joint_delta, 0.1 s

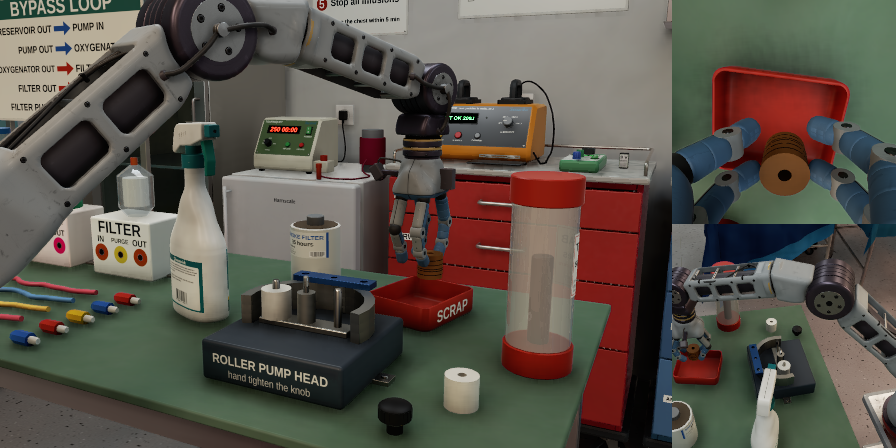R joints 23 44 62 0 74 -18, 918 -277 98, 0 -1 -100, 100 -10 0, 33, tips 18 -24 147, 18 25 147, -18 26 147, -18 -25 147. Torso joints 416. Base. Camera -42 -624 352, 87 45 -20, 46 -89 0

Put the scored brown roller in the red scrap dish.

R500499506500493500501t500500501i500501500m500494499r500507498 B500500500
